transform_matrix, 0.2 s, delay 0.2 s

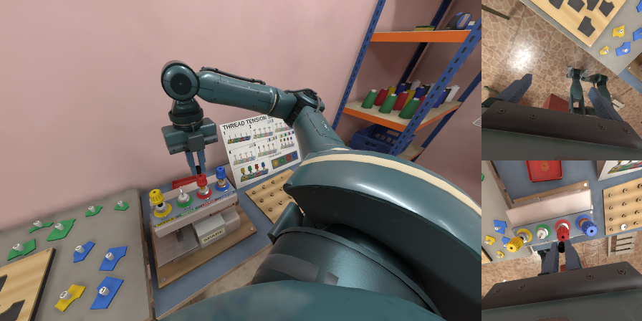R 377 -249 1071, -1 0 -100, -34 -94 0, 13. L 323 330 1112, 0 0 -100, 0 -100 0, 110. Base. Head -51 37. Camera 84 -67 1340, 50 -62 -60, -78 -63 0
right matrix: 0.939 -0.344 -0.007 0.377 -0.344 -0.939 0.003 -0.249 -0.008 0.000 -1.000 1.071; gripper: 0.013
left matrix: 1.000 0.000 0.001 0.323 0.000 -1.000 0.001 0.330 0.001 -0.001 -1.000 1.112; gripper: 0.110
base: 0.000 0.000 0.000
head: -0.890 0.647

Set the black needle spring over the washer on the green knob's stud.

right matrix: 0.939 -0.344 -0.006 0.401 -0.344 -0.939 0.005 -0.201 -0.007 -0.003 -1.000 1.048; gripper: 0.009
left matrix: 1.000 0.000 0.001 0.323 0.000 -1.000 0.000 0.329 0.001 0.000 -1.000 1.112
head: -0.888 0.647
